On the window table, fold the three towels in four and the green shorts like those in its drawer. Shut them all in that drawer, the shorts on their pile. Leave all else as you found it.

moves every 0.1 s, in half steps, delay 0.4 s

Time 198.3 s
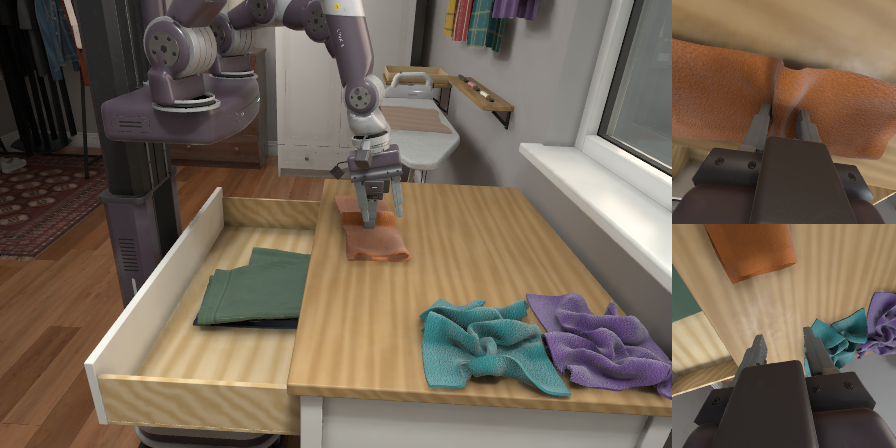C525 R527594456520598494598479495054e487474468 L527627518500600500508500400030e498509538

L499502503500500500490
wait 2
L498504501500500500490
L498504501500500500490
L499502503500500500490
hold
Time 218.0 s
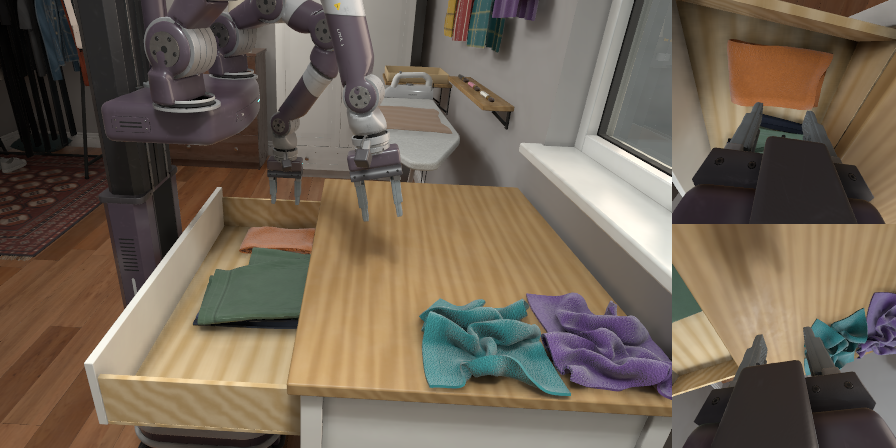C525 R527593456520598494598479495054e488473468 L473631563500600500600500495058e501515550

L507490501
L500498500
hold
hold
B500496500
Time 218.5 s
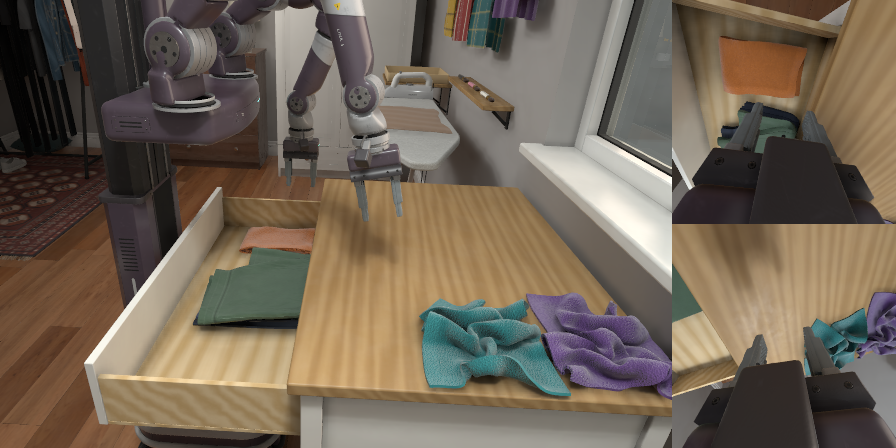C525 R527593456520598494598480495054e488473468 L482619563500600500600500495058e501495557

B500488500
B500479500
B500469500
B500460500
B500453500
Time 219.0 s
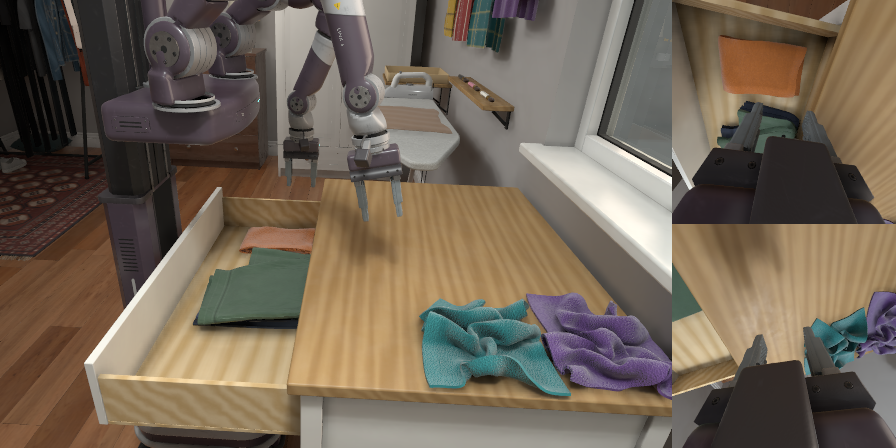C525 R527593455520598494598480495054e488473467 L482619562500600500600500495058e500494556

B501446500
B501441500
B500437500
L499498498 B500434500
B501432501
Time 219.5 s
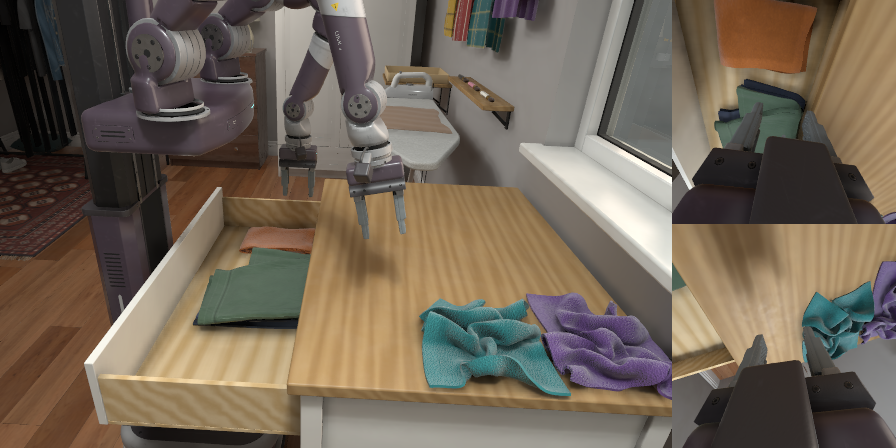C525 R526593434520598494598480495054e487474449 L481619541500600500600500495058e499494538

B501433501
B500435500
B500437500
B500441500
B500447500
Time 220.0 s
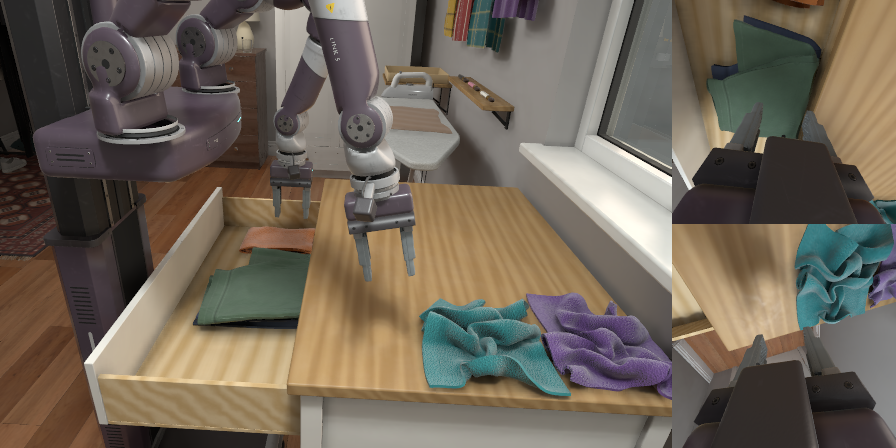C525 R525593399520598494598479495054e485473414 L480619505500600500600500495058e498494503

B501454500
B501462500
B500471500
B500480500
B500489500
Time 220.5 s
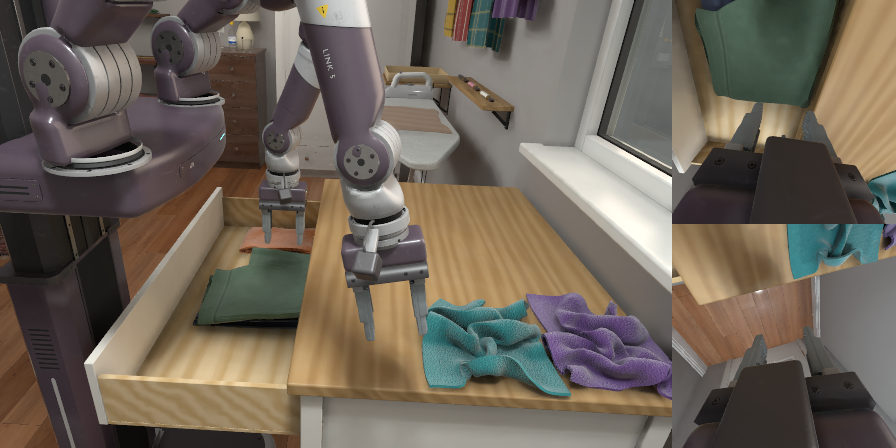C525 R523594366520598494598479495054e484473381 L478619473500600500600500495058e496494470

hold
hold
hold
hold
hold
